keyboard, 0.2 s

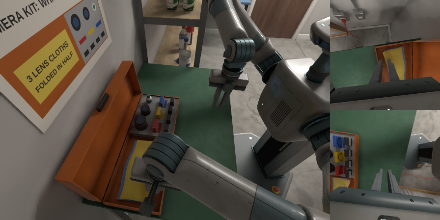R 216 552 490, -5 100 0, 98 5 -17, 19. L -47 560 160, -17 98 5, -97 -17 16, 18. Base. Camera 1503, -1 76 65, 100 2 0

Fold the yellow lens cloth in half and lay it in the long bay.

R> d33 f1 w18 l1
